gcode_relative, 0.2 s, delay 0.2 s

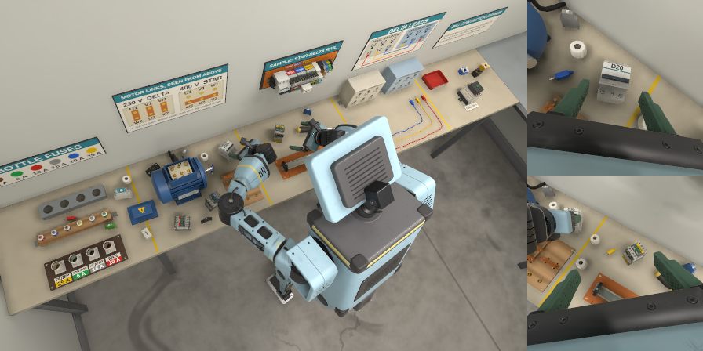R 496 -110 255, 67 20 -72, 49 -84 23, 110. L 636 106 107, 67 22 -70, 32 -95 0, 75. Base. Camera 56 609 1560, 25 -33 -91, -57 -81 14

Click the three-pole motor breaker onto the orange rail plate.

T2 G91 G1 X15.1 Y4.5 Z-15.6 A0.6 B0.0 C0.2 S75.1
